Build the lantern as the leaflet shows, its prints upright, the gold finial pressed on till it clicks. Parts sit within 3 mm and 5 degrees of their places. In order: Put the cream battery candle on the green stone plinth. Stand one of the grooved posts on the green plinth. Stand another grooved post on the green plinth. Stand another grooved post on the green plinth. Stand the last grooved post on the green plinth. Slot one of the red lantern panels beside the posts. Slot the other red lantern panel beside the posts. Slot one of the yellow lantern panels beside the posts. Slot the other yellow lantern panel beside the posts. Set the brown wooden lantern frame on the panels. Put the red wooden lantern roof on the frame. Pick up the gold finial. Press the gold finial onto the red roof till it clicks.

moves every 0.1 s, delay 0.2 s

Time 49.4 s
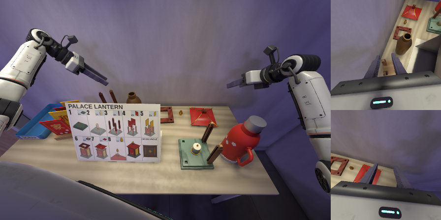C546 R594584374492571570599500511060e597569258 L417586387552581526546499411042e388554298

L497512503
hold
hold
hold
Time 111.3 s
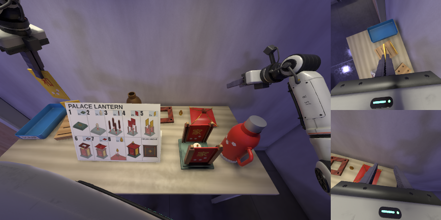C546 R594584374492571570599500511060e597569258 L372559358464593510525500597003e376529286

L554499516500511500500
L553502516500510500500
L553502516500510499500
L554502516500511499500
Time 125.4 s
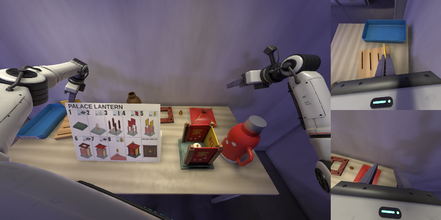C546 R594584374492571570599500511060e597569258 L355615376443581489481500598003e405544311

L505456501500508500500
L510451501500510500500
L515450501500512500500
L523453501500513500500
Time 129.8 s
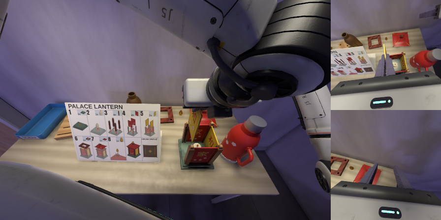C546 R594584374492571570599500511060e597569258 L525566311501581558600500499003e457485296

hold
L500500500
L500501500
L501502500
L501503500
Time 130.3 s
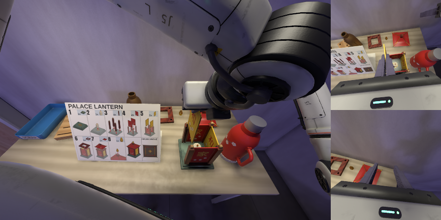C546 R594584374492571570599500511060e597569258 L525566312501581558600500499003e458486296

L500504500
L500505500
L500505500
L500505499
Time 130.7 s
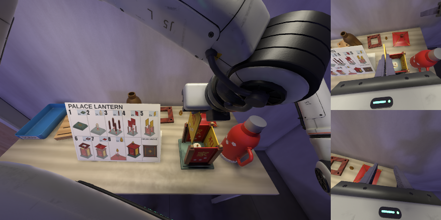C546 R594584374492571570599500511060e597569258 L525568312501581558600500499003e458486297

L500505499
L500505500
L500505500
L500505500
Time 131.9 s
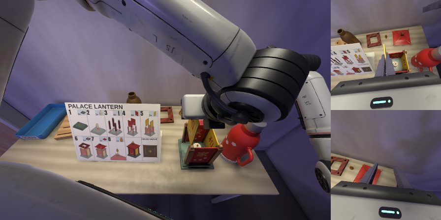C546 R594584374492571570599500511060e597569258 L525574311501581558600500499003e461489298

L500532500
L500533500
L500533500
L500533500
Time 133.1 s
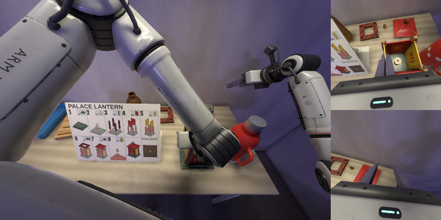C546 R594584374492571570599500511060e597569258 L525607312501581558600500499003e475505303

hold
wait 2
L500500500500501500521
hold
hold
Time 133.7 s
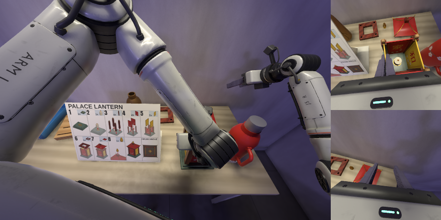C546 R594584374492571570599500511060e597569258 L525609312501581558600500499003e475506303

hold
hold
hold
R499494497 L500493498500499500500
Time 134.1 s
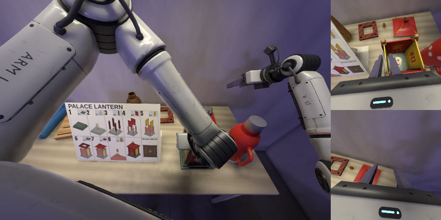C546 R594584374492571570599500511060e597569258 L525609312501581558600500498024e475506303

R498483493 L500481495
R498471488 L500469493
R497463484 L500461493
R496459483 L500458495e485475491
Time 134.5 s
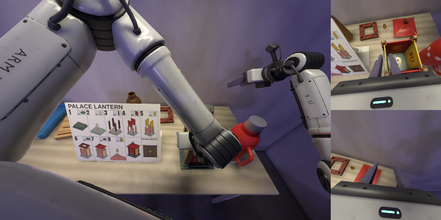C546 R593581372492571570599500511060e598568258 L525605310501581558600500499024e474504302

R496457483 L500458498
R495458482 L500466499
R495459482 L500479500
R497465483e502484504 L500490501
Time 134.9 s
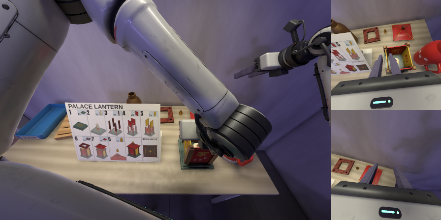C546 R592561364492570571599500511060e602560259 L525585308501581558600499499024e466492299

R497475486e500490503
R497486491 L500499500
R499494496 L500500500
hold
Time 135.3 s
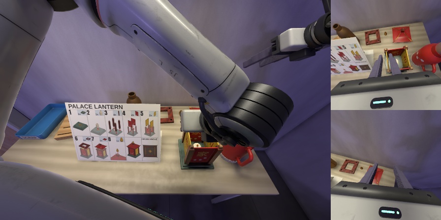C546 R590548358492570570599500511060e603556260 L525581308501582558600500499024e465491299

hold
hold
B500500503
B500500514
B500500528
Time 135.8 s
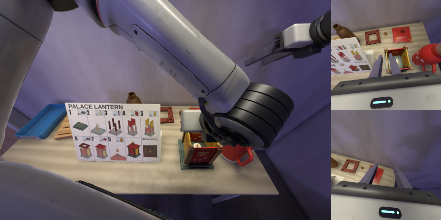C546 R590547357492571570599500511060e603555260 L525581308501581558600500499024e465491298

R498500501 B500500542
R498500502 L499500501 B500500554
R498500501 B500500563
L499500500 B500500569
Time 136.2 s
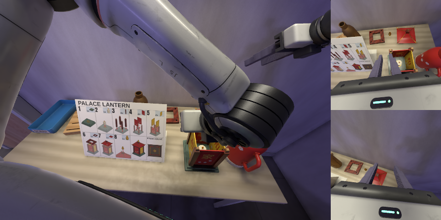C546 R590547357492571570599500511060e603555260 L525582308501581558600500499024e465491298

R499500500 B500500571
B500500570
B500500565
L500500500 B500500557
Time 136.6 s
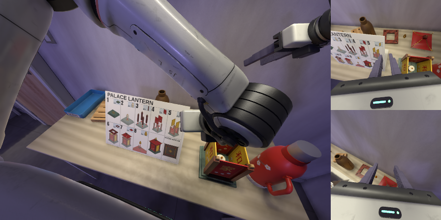C546 R589547357492571570599500511060e603555260 L525582308501582558600500499024e464491299

B500500546
R501500499 B500500534
R502500499 L501500499 B500500520
R502500499
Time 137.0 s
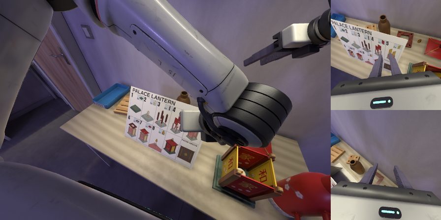C546 R589547357492571570599500511060e603555260 L525582308501582558600499499024e465491299

R502500499
L501500500
hold
hold
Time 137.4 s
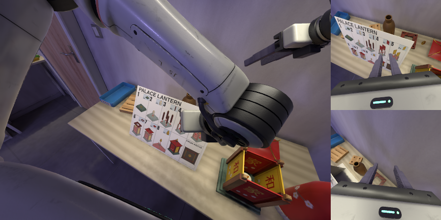C546 R590547357492571570599500511060e603555260 L525582308501581558600500499024e465491299

hold
hold
Re504496498
Re512491492
Re518484488
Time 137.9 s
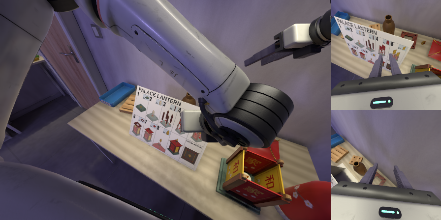C546 R590547357492571570599500511060e603555260 L525582308501581558600500499024e465491299

Re520480485
Re518479485
Re515478487
Re514478486
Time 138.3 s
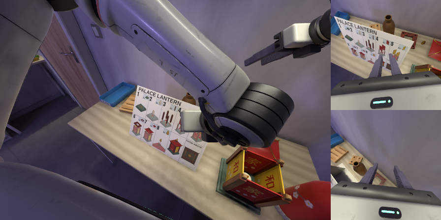C546 R590547357492571570599500511060e609549255 L525581308501581558600500499024e465491298

Re512477487 Le500500499
Re509476488
Re508476488
Re506476489
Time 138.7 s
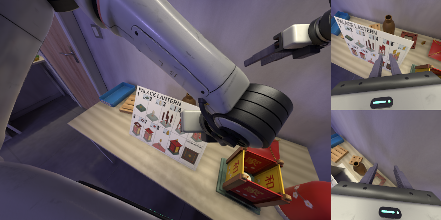C546 R590547357492571570599500511060e616536248 L525582308501581558600500499024e465491298

Re505476488
R500501500e503475489
Re501476491
Re499477493
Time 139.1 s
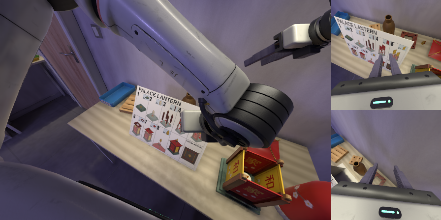C546 R590547357492570571599500511060e618528244 L525582308501581558600500499024e465491298

Re498476492
R500500499e497476492
Re495476493
Re494476494
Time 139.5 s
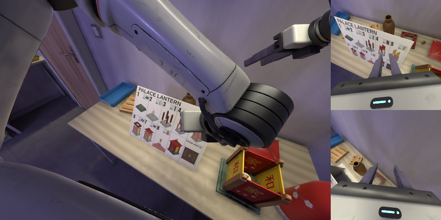C546 R590547357492570571599500511060e618518240 L525582308501581558600500499024e465491298

R500500500e494481496
Re496490498
hold
hold
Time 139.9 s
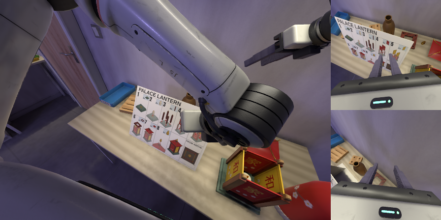C546 R590547357492570571599500511060e615507237 L525582308501581558600500499024e465491298

hold
R497514498499495500500
R493530496498490500500
R491543494497486499500
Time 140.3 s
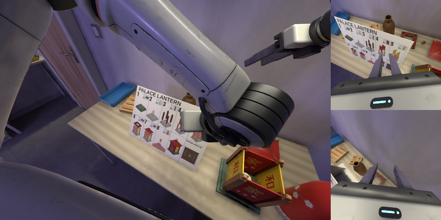C546 R589547357491570570599500512060e615507237 L525581308501581558600500499024e465491298

R489548493497483499500
R488551492496483499500
R488552492496483499500
R488551492497482499500
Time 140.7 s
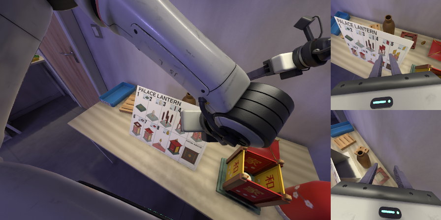C546 R585566354477574563594500534060e619516238 L525581308501581558600500499024e465491298

R489551492497482498500
R489551492497483498500e496524512
R489551492498483498500e495523511
R490551492498485498500
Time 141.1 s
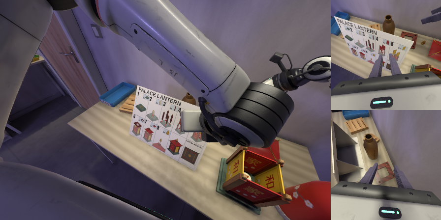C546 R580589351464578552582500557060e619529242 L525581308501581558600500499024e465491298

R490551492498487498500
R491551492499488498500
R491550492499488497500
R492548492498486497500
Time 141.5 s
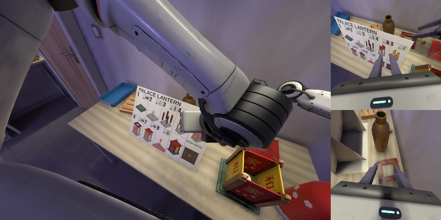C546 R575615347455580539566500575060e616544248 L525582308501581558600500499024e465491298

R493544493498485497500
R495534495499486498500
R497523496499489498500
R498511498500494498500
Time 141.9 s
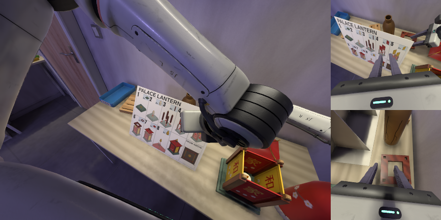C546 R572633344451583528550501586060e610552253 L525582308501581558600500499024e465491298

hold
hold
hold
hold
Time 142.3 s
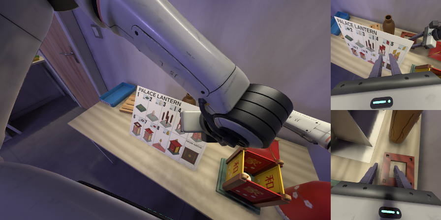C546 R571637343451584524543500590060e606556256 L525582308501581558600500499024e465491298

R498511502
R496522504
R495523504
R496516503
R498508502
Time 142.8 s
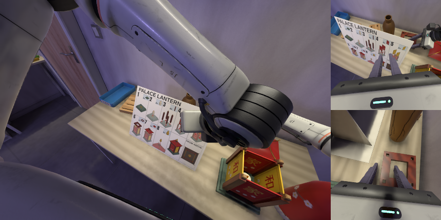C546 R570642344451584524543500590060e604559258 L525582308501581558600500499024e465491298

R499503500
hold
R500500500500500500460
R501500501500500500460
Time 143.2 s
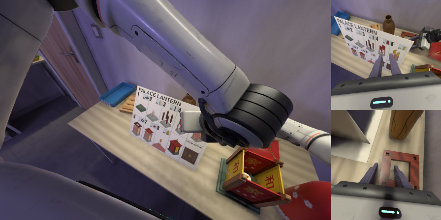C546 R569646345451584524543500590060e601562259 L525582308501581558600500499024e465491298

R500500500500500500460
hold
R500500500500500500460
R500500501500500500490
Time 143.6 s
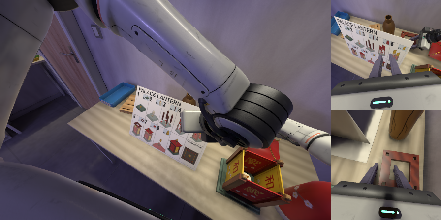C546 R569646345451584524543500590048e601562259 L525582308501581558600500499024e465491298

R500500501500500500490
R500500500500500500490
hold
hold
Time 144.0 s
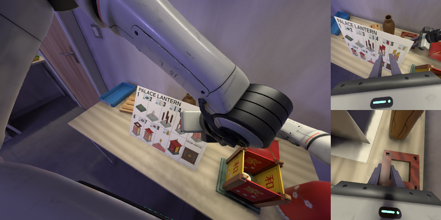C546 R569646345451584524543500590033e601562259 L525582308501581558600500499024e465491298

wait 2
R500484500
R500467500
R501453501
R500447499500501500500
R501444499e515466494
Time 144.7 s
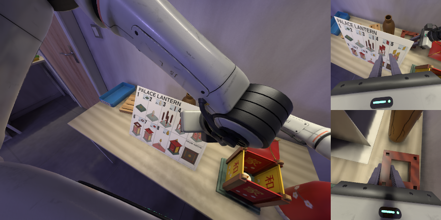C546 R569639345451584524544500590033e604558258 L525582308501582558600500499024e465491298

R501445497
R503446494
R505448489500501500500
R507454484
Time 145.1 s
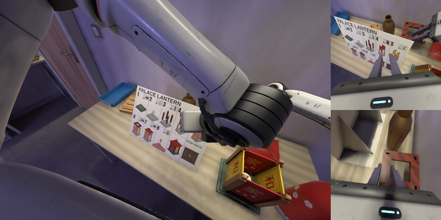C546 R570616344452584524545500590033e610544255 L525582308501582558600500499024e465491298

R509463478
R512474471500500501500
R515483466
R517492458500501500500
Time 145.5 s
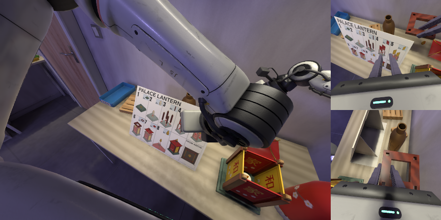C546 R572596337452584525546500589033e617534246 L525582308501582558600500499024e465491298

R517498451e522497451
R513500447e518498450
R509501446499500501500
R504501446
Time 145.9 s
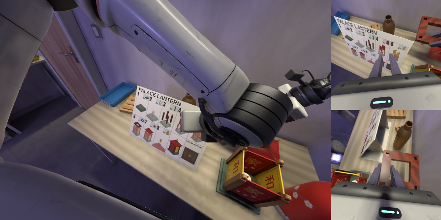C546 R580591316452584526547499588033e628532222 L525582308501582558600500499024e465492298

R500500445
R494501445500500500500
R490501446
R487502447499500500500
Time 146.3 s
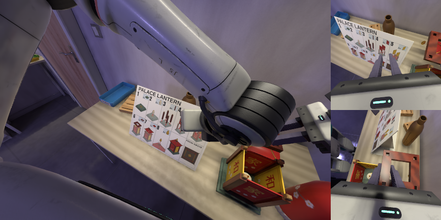C546 R580591292452584526548500588033e631535198 L525581308501582558600500499024e464491298

R485504450
R487507458
R490509469500500501500
R495506484
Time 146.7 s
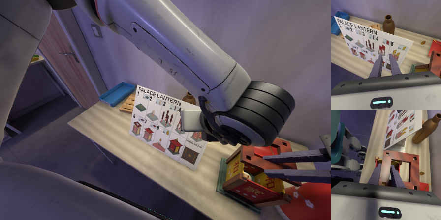C546 R574592270453584527549500587033e627539178 L525581308501582558600500499024e464491298

R499502495
R500500500
hold
hold
